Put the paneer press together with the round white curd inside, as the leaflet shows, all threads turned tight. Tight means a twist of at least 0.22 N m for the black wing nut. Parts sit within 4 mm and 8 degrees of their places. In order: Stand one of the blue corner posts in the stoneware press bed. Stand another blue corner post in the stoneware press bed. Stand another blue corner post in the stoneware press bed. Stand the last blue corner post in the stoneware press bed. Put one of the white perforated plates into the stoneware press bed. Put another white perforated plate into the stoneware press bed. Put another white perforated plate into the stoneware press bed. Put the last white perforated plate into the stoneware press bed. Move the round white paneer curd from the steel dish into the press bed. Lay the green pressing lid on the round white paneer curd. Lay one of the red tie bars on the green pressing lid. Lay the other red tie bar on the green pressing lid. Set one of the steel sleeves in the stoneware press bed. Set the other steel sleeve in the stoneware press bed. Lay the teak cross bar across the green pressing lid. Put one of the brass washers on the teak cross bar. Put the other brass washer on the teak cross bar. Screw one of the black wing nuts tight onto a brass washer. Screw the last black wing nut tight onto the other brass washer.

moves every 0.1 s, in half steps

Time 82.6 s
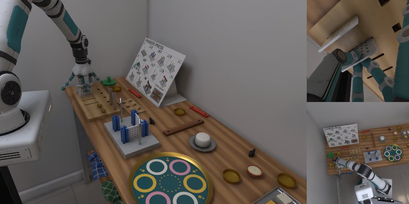C529 R411632520500600500550500414002t500493646i603467638m506508647r494508647l395466636e398502444

R499458497500498500500i498501501l505502503
R499424497500486500500
R499394497498474499500i496501503l502501501
R498374499498466499500i494502504l506502503
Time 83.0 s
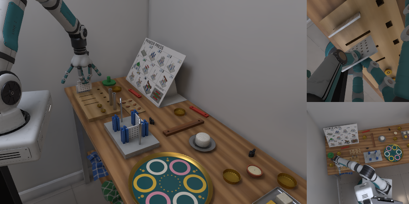C529 R411620520500600500556500417003t500493646i600468639m506508647r494509647l400468640e397497437

R500370496498464499500
R508372486496464499500i499500500m492490493l507502504
R520380469496464500500i500500499l507502503
R541406439497462501500t500511493i499500500
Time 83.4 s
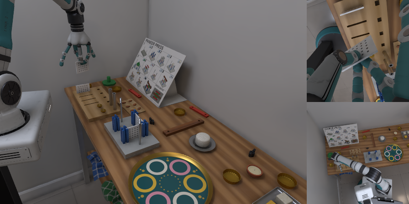C529 R413589517501600498579498438003t500494646i596469642m506508647r494509647l408470643e396490424

R559438409498462499500i496501502r507490493
R567468393496464499500i495502503l501500501
R569488387496464500500
R571498388496464500500
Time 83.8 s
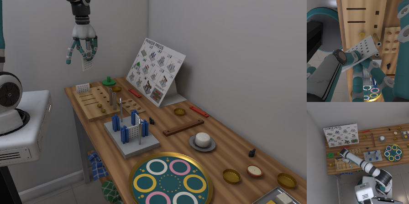C529 R425581499502600497591497459002t500494646i592470644m506509647r494509648l411471645e396483407

R574500387496464499500
R574500387496464499500
R572500386496462500500
R572502386496462500500
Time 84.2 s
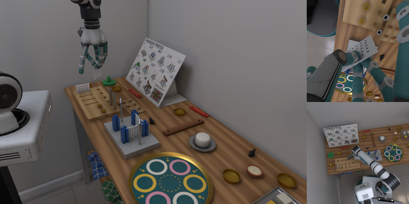C529 R443580472502600496599497490002t500494646i590471645m506509647r494509648l411471645e393481393

R572502386496464499500
R572502386496464499500r508491493
R572508386496464500500
R570530392496464500500
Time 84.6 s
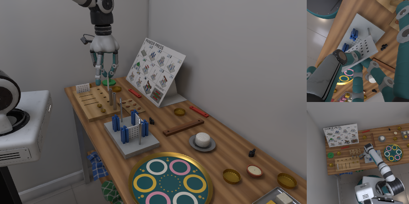C529 R458581448503600495598498518002t500494646i590471645m506509647r494509647l411471645e388481386

R563556404494464500500
R543588433494464500500
R525608463496466500500
R511594483498474499500
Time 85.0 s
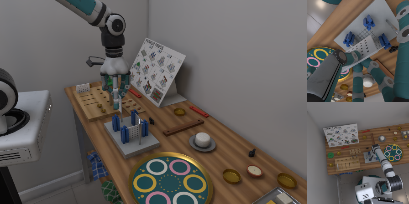C529 R468598434503600493590500543002t500494646i590471645m506509647r494509647l411471645e395481390

R502564494498484499500
R499530497499492497500
hold
R497500497
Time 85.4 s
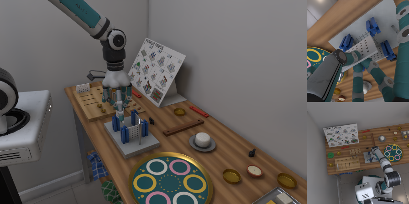C529 R469607433505600492586500550002t500494646i590471645m506509647r494509647l411471645e399482393

hold
hold
R497504497505500498500
R496508494508500497500
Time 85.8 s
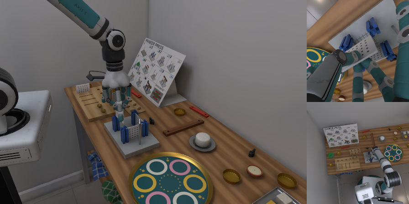C529 R468608433505600494586498550002t500494646i590471645m506509647r494509647l411471645e399482393

R496508494
R497508497503500499500
R499508497
R499508497
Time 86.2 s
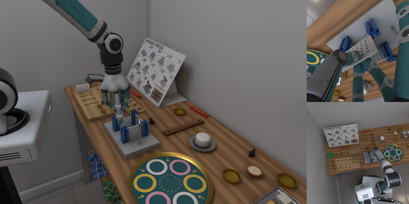C529 R468610433507600496586496550002t500494646i590471645m506509647r494509647l411471645e398482393

R498506499t500511493r507492494
R497506501
R497504501
R498504499
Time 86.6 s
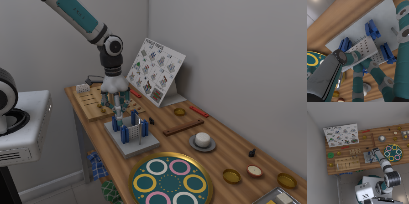C529 R468611433507600496586496550003t500494646i590471645m506509647r494509648l411471645e399482393

R501506496504500501500
R503508493507500503500
R504510491509500505500
R502510490510500506500
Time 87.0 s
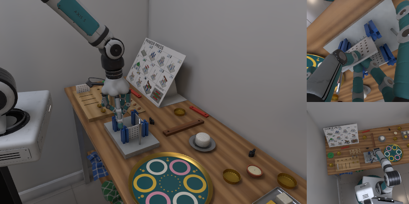C529 R468613433505600500587496550003t500494646i590471645m506509647r494509648l411471645e401482394

R501506492
hold
hold
hold
hold
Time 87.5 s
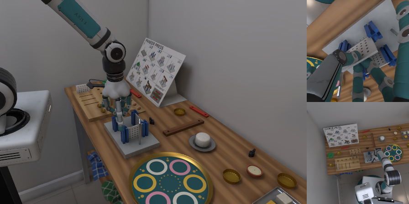C529 R468614432503600503587496550003t500494646i590471645m506509647r494509648l411471645e402482394

R501512498
R501528498
R501544498
R499550497
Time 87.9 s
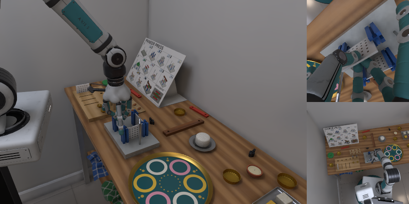C529 R469618432503600503587496550003t500494646i590471645m506509647r494509648l411471645e406483396

R498542499502502501500
R498528499
R499512497500500500500m491491493
hold
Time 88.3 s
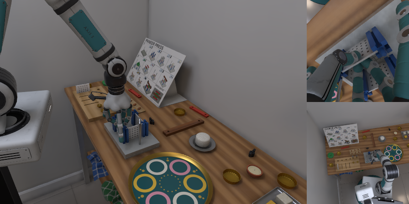C529 R469627432502600503587496549003t500494646i590471645m506509647r494509648l411471645e412485399

R499500497
hold
Rt499509495m494493495r506494496
R499498497t500503499m498497499r502498499
Rt500499500m500501500r500501500
R499498497
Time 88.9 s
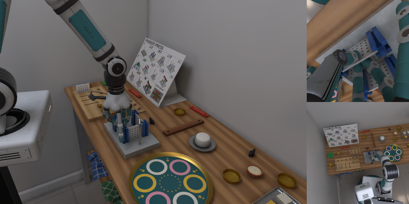C529 R468627432502600503587496549005t500493647i590471645m507510648r493510648l411471645e411485399

Rt500499499m500501499r499500499
Rm500501499r499500499
Rt500497499m502502499r498502499
R501496498t500492500i507498496m503504500r497504500l492498496
